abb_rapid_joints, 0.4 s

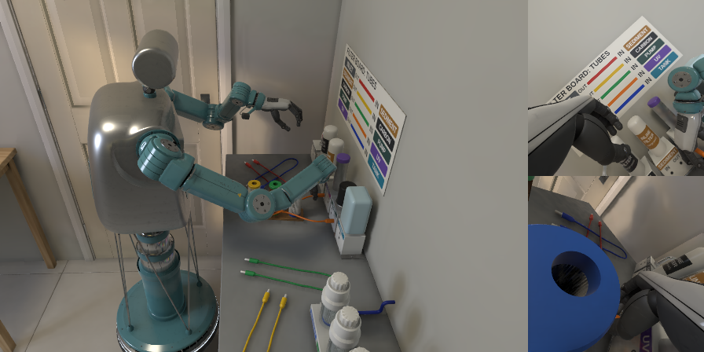R joints 61 20 -43 63 70 -71 -55, 607 -130 43, 13 -3 -99, 25 97 0, 20, tips 15 29 124, 21 64 125, 4 64 125. L joints 60 13 -46 118 11 -83 39, 550 -3 282, 52 -20 -83, -77 30 -56, 27, tips 15 -25 125, 21 -67 125, 4 -68 125. Torso joints 315. Base. Camera 46 -1133 928, 27 77 -58, 95 -31 3
T_ROB_R: MoveAbsJ [61.1,20.1,-42.5,63.3,69.9,-71.2,-55.4], vmax, fine, tool0;
T_ROB_R: g_MoveTo 19.5;
T_ROB_R: Set_thumb [15.1,29.4,124.1];
T_ROB_R: Set_index [20.8,64.1,124.9];
T_ROB_R: Set_middle [4.1,63.8,125.0];
T_ROB_L: MoveAbsJ [60.4,12.6,-45.7,117.9,10.6,-83.0,39.2], vmax, fine, tool0;
T_ROB_L: g_MoveTo 27.2;
T_ROB_L: Set_thumb [14.8,-25.5,124.7];
T_ROB_L: Set_index [21.0,-67.3,125.1];
T_ROB_L: Set_middle [4.2,-68.0,125.4];
Set_torso [315.3];
Set_base [0.0,0.0,0.0];

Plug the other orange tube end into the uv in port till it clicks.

T_ROB_R: MoveAbsJ [61.1,20.1,-42.5,63.3,69.9,-71.3,-55.5], vmax, fine, tool0;
T_ROB_R: g_MoveTo 7.6;
T_ROB_R: Set_thumb [15.3,34.6,124.1];
T_ROB_R: Set_index [20.9,58.8,124.9];
T_ROB_R: Set_middle [4.1,55.8,125.0];
T_ROB_L: g_MoveTo 27.0;
T_ROB_L: Set_thumb [14.9,-25.4,124.7];
T_ROB_L: Set_index [21.0,-67.5,125.1];
T_ROB_L: Set_middle [4.3,-67.5,125.5];
